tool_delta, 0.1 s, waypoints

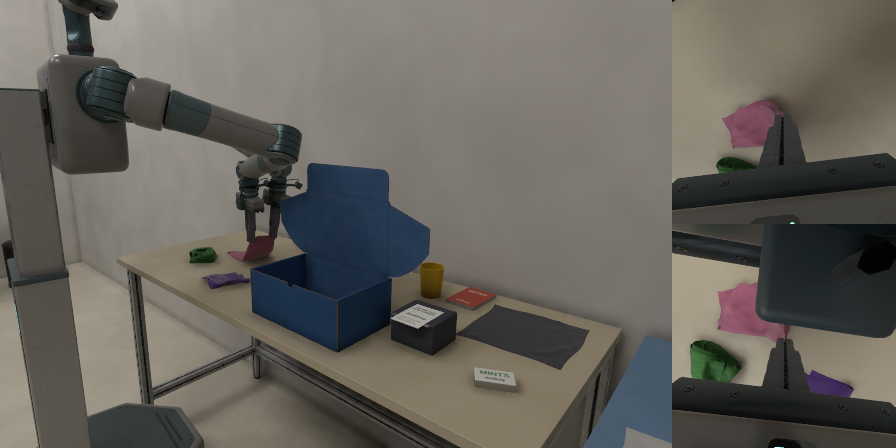R -313 424 1589, -3 99 15, 62 14 -77, 2. L -240 423 1648, -13 99 6, 62 13 -77, 3. Base. Camera 528, 0 23 97, 100 0 0

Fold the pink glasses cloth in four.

R500483482500500500498 L497483482499500500499 B500500500
